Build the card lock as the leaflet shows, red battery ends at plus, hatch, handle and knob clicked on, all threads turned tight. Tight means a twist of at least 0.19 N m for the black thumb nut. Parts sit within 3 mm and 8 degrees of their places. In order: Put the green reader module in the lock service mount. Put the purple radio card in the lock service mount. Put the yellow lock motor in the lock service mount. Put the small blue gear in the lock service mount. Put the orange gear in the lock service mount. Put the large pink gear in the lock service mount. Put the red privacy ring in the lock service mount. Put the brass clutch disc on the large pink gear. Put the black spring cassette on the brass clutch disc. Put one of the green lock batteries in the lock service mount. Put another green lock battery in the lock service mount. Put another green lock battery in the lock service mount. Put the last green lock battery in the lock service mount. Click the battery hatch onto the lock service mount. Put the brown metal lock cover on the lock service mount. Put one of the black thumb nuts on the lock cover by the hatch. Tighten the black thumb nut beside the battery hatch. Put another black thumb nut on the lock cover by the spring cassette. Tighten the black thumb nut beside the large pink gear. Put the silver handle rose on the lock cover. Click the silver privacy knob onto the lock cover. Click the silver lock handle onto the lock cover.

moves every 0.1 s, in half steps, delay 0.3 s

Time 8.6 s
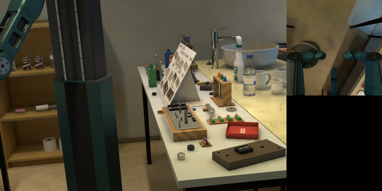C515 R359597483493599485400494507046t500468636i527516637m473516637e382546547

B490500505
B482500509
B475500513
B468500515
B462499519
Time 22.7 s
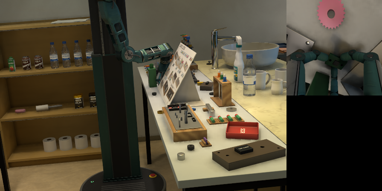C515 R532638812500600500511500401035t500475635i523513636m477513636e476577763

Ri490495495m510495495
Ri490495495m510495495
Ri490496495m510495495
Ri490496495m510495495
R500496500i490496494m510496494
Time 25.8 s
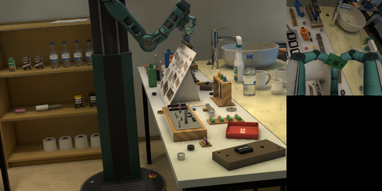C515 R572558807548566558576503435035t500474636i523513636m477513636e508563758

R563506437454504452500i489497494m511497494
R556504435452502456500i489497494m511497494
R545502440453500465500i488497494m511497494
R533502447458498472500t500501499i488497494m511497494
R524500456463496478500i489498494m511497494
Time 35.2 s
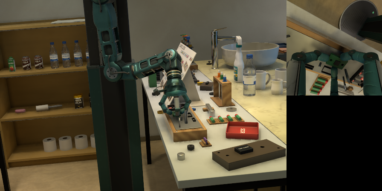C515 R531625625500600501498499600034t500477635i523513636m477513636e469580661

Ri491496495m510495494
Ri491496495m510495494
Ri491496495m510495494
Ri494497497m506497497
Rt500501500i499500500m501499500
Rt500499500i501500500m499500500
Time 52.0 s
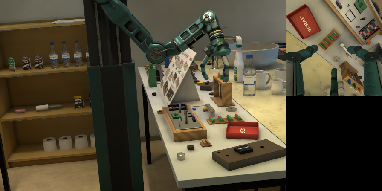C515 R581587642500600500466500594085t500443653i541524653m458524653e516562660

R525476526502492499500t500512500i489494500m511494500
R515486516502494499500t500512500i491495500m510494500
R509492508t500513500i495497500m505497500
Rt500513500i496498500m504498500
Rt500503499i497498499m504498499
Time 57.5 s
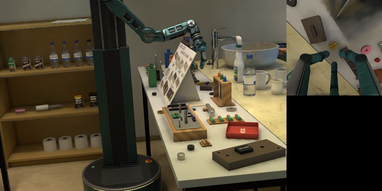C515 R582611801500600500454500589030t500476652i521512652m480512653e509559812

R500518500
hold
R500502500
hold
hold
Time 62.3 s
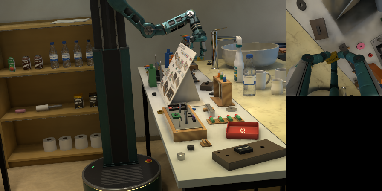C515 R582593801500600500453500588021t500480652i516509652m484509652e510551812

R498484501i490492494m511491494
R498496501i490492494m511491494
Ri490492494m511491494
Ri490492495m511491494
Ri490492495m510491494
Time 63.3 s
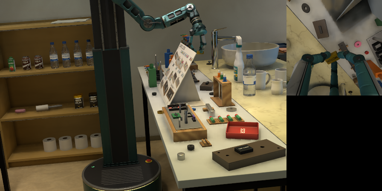C515 R582585801500600500453500588021t500480652i516509652m484509652e509541812

Ri490491494m510490494 B538500499
Ri490491494m510490494 B546500499
Ri490491494m510490494 B553500499
Ri490491495m510490494 B558500499
Ri490491495m510490494 B563500499
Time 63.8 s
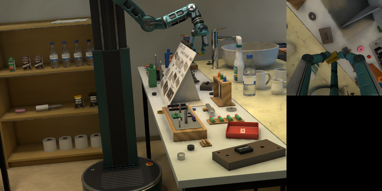C515 R584585787500600500453501588021t500480652i516509652m484509652e510541800

R500500497i490491495m510490494 B568500499
Ri490491494m510490494 B572500499
Ri490491494m510490494 B574500499
Ri490491494m510490494 B575500498
Ri491491494m510490494 B574500498
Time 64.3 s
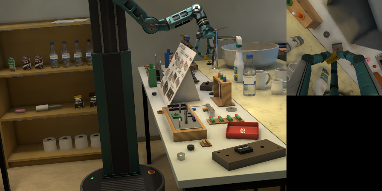C515 R586585755500600500453501588021t500480652i516509652m484509652e513541770

Ri491491494m510490494 B574500498
Ri491491495m510490494 B571500499
Ri491491495m510490494 B568500499
Ri491491495m510490494 B564500499
Ri491491495m510490494 B559500499
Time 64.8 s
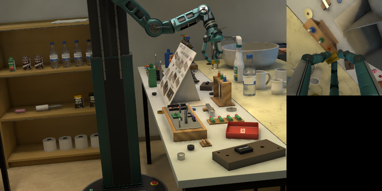C515 R589585716500600500454500589021t500480652i516509652m484509652e516541731

Ri491491495m510490494 B553500499
Rt500511495i491491495m510490494 B546500499
Ri491491495m510490494 B538500499
Ri491491495m510490494 B529500500
Ri491491495m510490494 B521500500
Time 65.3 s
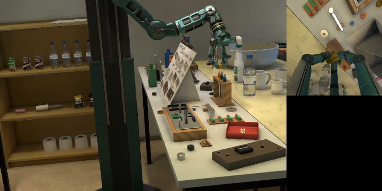C515 R592585684500600500454500589021t500480652i516509652m484509652e519541699

Ri491491495m509490494 B512500500
Ri491491495m509490494
Ri491491495m509490494
Ri491491495m510490494
Ri491491495m510490494
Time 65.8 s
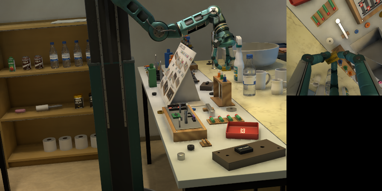C515 R592585672500600500454500589021t500480652i516509652m484509652e520541685

Ri491491495m509490494
Ri491491495m509490494
Rt500512495i491491495m509490495
Ri491491495m509490495
Ri491491495m509490494
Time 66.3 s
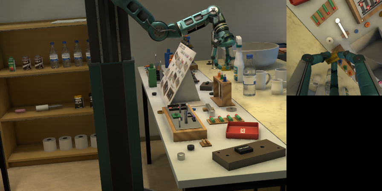C515 R592585673500600500454500589021t500480652i516509652m484509652e520541685

Ri491491495m510489494
R499500498i491491495m510489494
R490506490500508500500i491491495m510489494
R477514477500520500500i491491495m510489494
R458524462500536500500i491491495m510489494
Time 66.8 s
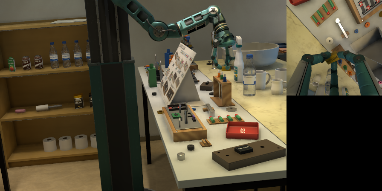C515 R592585673500600500454500589021t500480652i516509652m484510652e520541685

R445532449500546500500i491491495m510489494
R433540438501556502500i491491495m510489494
R428542432501562502500i491491495m509489494
R424544430500564500500i492491495m509489494
R424544430498564501500t500512494i492491495m509489494
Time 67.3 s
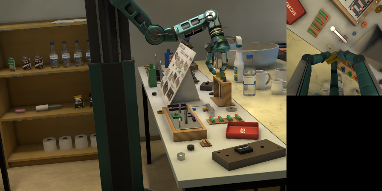C515 R583591665500600500479500598021t500480652i516509652m484510652e515545683

R424544430498564501500i492491495m509489494
R427542430498564501500i492491495m509489494
R425544432500562500500t500511495i492491495m510489494
R427544430500562500500i492491495m510489494
R433542435500558500500i492491495m510489494
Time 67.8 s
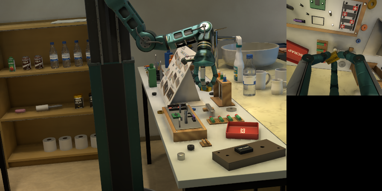C515 R564602647500600500536500593021t500481651i516509652m483510652e506551675

R445538444500550500500i492491495m509489494
R460536465498534501500i492491495m509489494
R475534481500518503500i492491495m509489494
R490528493501508502500i492491495m509489494
R498518497i492491495m509489494
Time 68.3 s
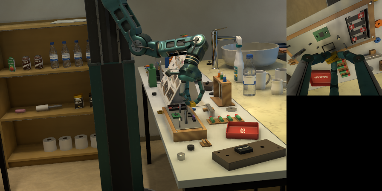C515 R547613631501600500576499565021t500480651i516509652m483510652e499554668

R500510500i492491495m509489494
Ri492491495m509489494
Ri492491495m509489494
Ri492491495m509489494
Ri492491495m509489494
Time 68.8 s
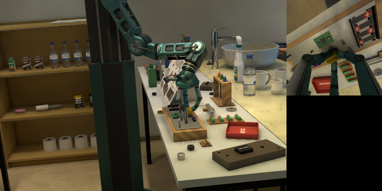C515 R545618630500600500580500560021t500480651i516509652m483510652e499554666

Ri492491495m509489494
Ri492491495m509489494
Ri492492495m509489494
Ri492492495m509489494
Ri492492495m509489494
Ri492492496m509489494
R496500501500502500500i492492496m509489494
R494500502500506500500i492492496m509489494
R494504502500506500500i492491495m509489494
R497508500i492491495m509489494
R498512501i492491495m509489494
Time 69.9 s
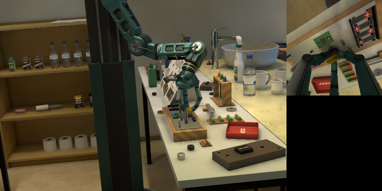C515 R545618630500600500580500560021t500480651i517510652m483510652e498554667

R500510500i492492495m509489494
R500506500i492492495m509489494
R500504500i492492496m509489494
Ri492492496m509489494
Ri492492496m509489494
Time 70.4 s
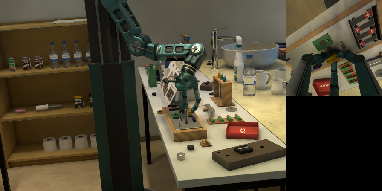C515 R544620630500600500581500558021t500480651i516509652m483510652e498554667

Ri492492496m509489494
Ri492492496m509489494
R500500500t500509496i494493497m509491495
Rt500504498i497497498m503496498
Rt500499500i501500500m499500500
Rt500499500
Rt500499500i502501500m499501500
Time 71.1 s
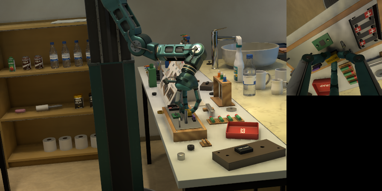C515 R544620630500600500581500558022t500480652i517510652m483510652e498554666

Rt500498500i502501500m498501500
Rt500498500i502501500m498501500
Ri502501500
Rt500499500i503501500m498501500
Rt500499500m498501500
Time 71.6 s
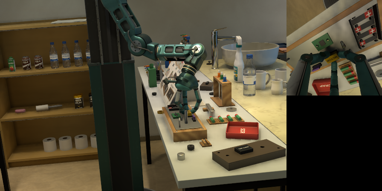C515 R544620630500600500581500558027t500477652i519511652m481511652e498554666

hold
Ri503502501
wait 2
R503476500499500498500
R508452497498498497500t500502501i500500501m502499500
R514438492495490494500t500507500i494497500m504498500
R512442496494480492500t500504500m504498500
R488462527498464497500t500505500m504497500
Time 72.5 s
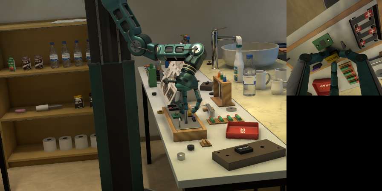C515 R544619630500600500581500558033t500475652i522513652m478513652e498554667

R458484560502450506500t500504500i496497500m504497500
R446498577502440509500m504497500
R452500575500434507500t500503499i496498498m504498498
R460500566501432504500t500501500i499499500m502499500
R465500560501432502500t500503499i496498498m504498498
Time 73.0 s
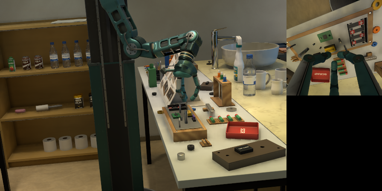C515 R543607634503600499565499576020t500483652i516509652m483510653e491558672

R468502557502432499500t500506497i492495496m508495496
R468502557502432499500t500499501i501500501m500500501
R468500557500432500500
R468500557500432500500
R470502556500432500500m498501501
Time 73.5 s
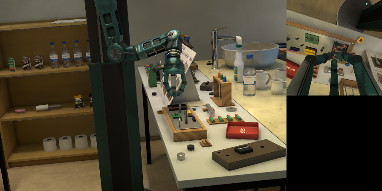C515 R532607652500600500511500599007t500488651i510506650m490506650e470563681

R471502555502432499500
R472508552502434499500
R472516549500440500500
R481528535500458500500
R490536520503476500500
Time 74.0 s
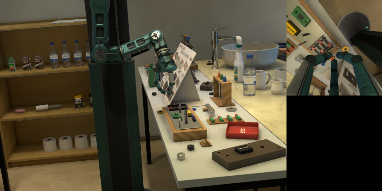C515 R525608666500600499452501588013t500485653i513508653m487507653e451562682

R498532507
R500522500t500503500i497499500m503498500
Rt500506500i496497500m505497500
Ri495497500
Rt500506500i495497500m505497500
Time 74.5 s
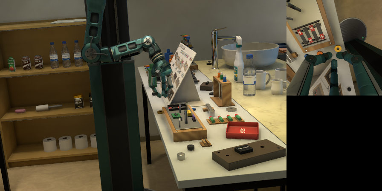C515 R521614674500600500426500568013t500485653i513508653m487507653e442560680

Rt500506500i495497500m505497500
Rt500502499i498499499m502499499
R503502500499500498500t500505497i494496496m507496496
R511504504503500488500t500506497i493496496m507496496
R520506507507500477500
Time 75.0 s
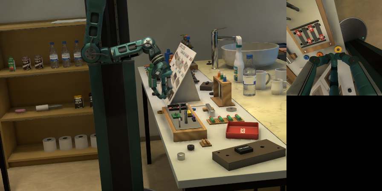C515 R521615674500600500427500568001t500492653i508505653m492504654e442560680

R526508508510500470500
R529508508510500470500
R530508510510500470500
R530508510510500470500
R529510511510500467500
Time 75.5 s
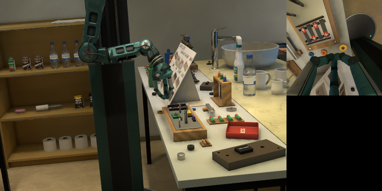C515 R525617675514599504427507568000t500493653i507504653m493504653e438559680

R527510509510500467500
R527510509510500470500t500505498
R529508508510500470500i494497497m506497497
R530508507510500470500
R527508509510500470500
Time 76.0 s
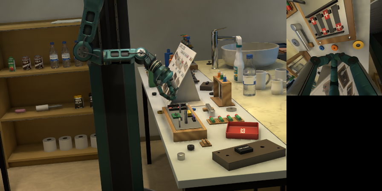C515 R533619678540591512431521569000t500493653i507504653m493504653e433558681

R519506508t500504497
R506502505504500492500
hold
R499500498500500500500
hold
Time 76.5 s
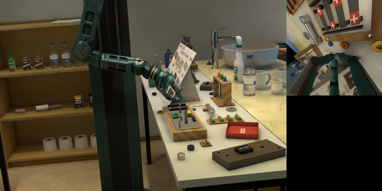C515 R540621680560578518437531571000t500493653i507504653m493504653e433557682

hold
hold
R499516498
R499532498m505497497
R499542498
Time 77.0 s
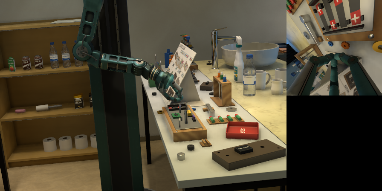C515 R540620680560578519437532571000t500492653i507504653m493504653e433557682

R499540498
R497532500
R498518501
R500512500i495497497
R497510500
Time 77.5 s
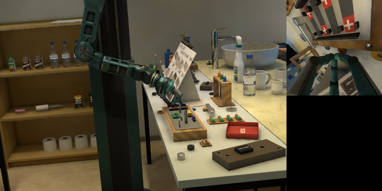C515 R540628680560578519437532571000t500492653i507504653m493504653e435558682

R490506503
R479502506
R474500505
R472500506t500504498
R473500508
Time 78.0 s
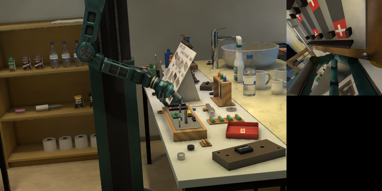C515 R539631680560578519437532571000t500492653i507504653m493504653e436559682

R475500507
R475502507
R476502508
R476500511
R477500513
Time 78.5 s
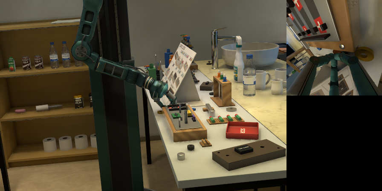C515 R533631682560578519437532571000t500492653i507504653m493504653e431557680

R479500516
R481500515
R479500516
R479502516
R479500516
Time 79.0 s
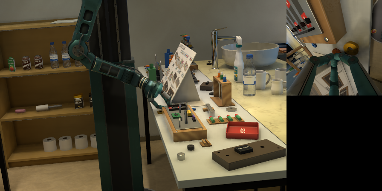C515 R527631685560578519437532571000t500492653i507504653m493504653e428555673

R480498513
R489490509
R495480504
R500474500
R500474500
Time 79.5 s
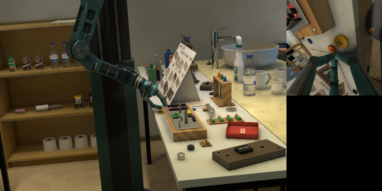C515 R521631688560578519437532571000t500492653i507504653m493504653e430554661

R500474500
R497474500500500503500
R488478494495500514500
R476480491491500527500
R467482490487500535500
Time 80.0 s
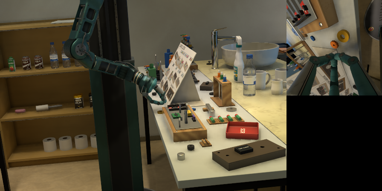C515 R521625689560578519437532571000t500492653i507504653m493504653e429552658

R464482490488500537500m504497497
R466484488488500537500
R466484488488500537500t500503498
R467484490488500537500
R464484490488500537500
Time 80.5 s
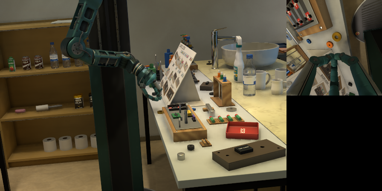C515 R514620687541590512431522569000t500492653i507504653m493504653e426551658

R466484488488498537500
R467484490490498536500
R480490493493500523500
hold
Rt500504498
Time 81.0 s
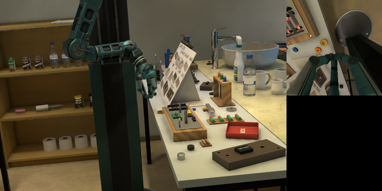C515 R504616684510599503427506568000t500492652i507504653m493504653e427553663

hold
R503500500500498500500
R520500503500492500500
R541500504500484500500
R570500507500472500500
R589500508500464500500
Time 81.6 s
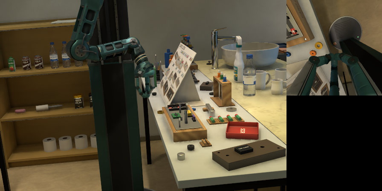C515 R501615683500600500426500567000t500492652i507504653m493504653e429554665

R593504507500464500500
R582510505499468498500
R555520503499478498500
R528528501500488500500
R508526501
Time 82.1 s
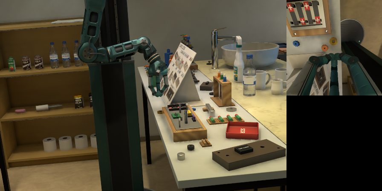C515 R519616684499600500412499548000t500492652i507504653m493504653e440559676

R501518502
hold
R500502500
hold
hold
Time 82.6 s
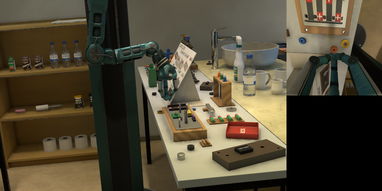C515 R526621685499600500408499538000t500492652i507504653m493504653e446561679

hold
hold
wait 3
R501518502500498497500
R501534502
R501544502
